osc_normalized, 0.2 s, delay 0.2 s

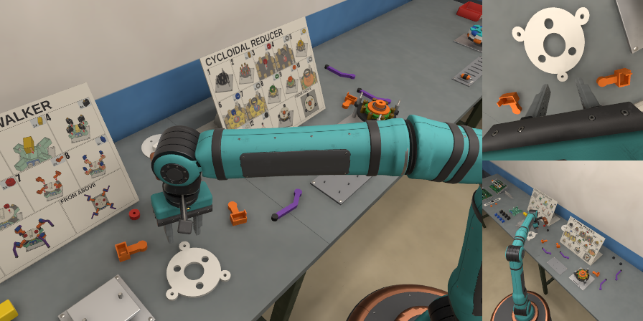R 431 626 57, 0 0 -100, 4 100 0, 49. Base. Camera -38 772 741, 63 -36 -69, -43 -90 7

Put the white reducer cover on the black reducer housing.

[0.003, 0.001, -0.092, 0.000, 0.000, 0.000, 0.39, 0.000, 0.000, 0.000]
